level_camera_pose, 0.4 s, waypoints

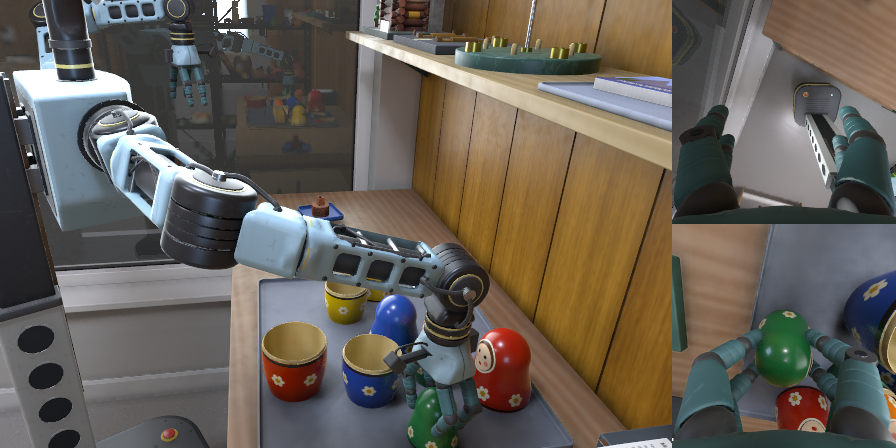R 155 534 537, 0 100 0, -44 0 90, 42, tips 19 -29 130, 19 29 131, -19 29 131, -19 -29 131. L -389 252 1352, 0 100 0, 58 0 -81, 112, tips 19 66 131, 19 -66 131, -19 -66 131, -19 66 131. Base. Camera 588, 1 41 91, 100 -2 0
R539634384500600500456500590042t500500500i500500500m500500500r500500500 L403563588500600500558500419112t500500500i500500500m500500500r500500500 B500500500

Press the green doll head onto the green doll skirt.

R539620384500600500456500590027t500514496i500476492m500477493r500525492
